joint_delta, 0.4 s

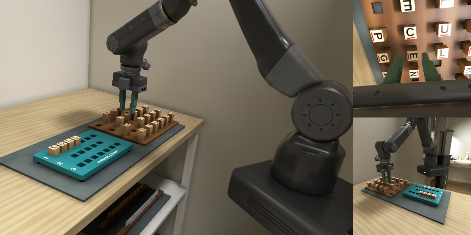R joints -27 54 70 0 55 -96, 613 213 71, 0 0 -100, -84 -55 0, 33. Torso joints 470. Base. Camera -258 613 403, 77 -54 -34, -53 -84 13

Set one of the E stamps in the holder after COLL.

R500521504500477500467
